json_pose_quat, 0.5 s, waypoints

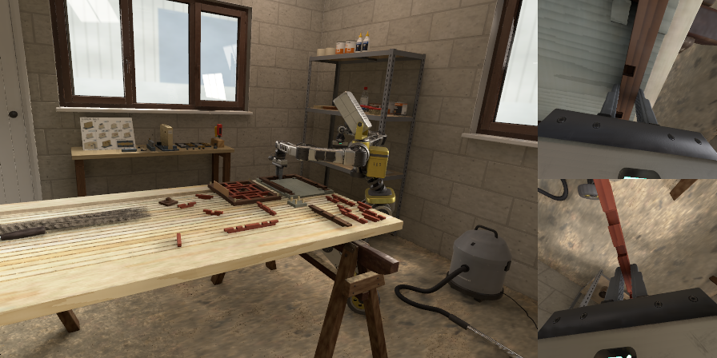R 180 -440 862, 0 0 -100, 97 24 0, 13. L 528 27 777, 0 0 -100, 71 -70 0, 28. Base. Camera 85 2100 1312, 23 -94 -25, -97 -25 6
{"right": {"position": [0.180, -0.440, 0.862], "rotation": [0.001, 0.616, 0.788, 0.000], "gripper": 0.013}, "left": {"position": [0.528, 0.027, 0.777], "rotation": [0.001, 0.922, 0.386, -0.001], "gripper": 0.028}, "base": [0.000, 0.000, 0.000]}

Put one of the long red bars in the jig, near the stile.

{"right": {"gripper": 0.000}, "left": {"position": [0.528, 0.027, 0.776], "rotation": [0.000, 0.922, 0.386, 0.001], "gripper": 0.040}, "base": [0.000, 0.000, -0.001]}
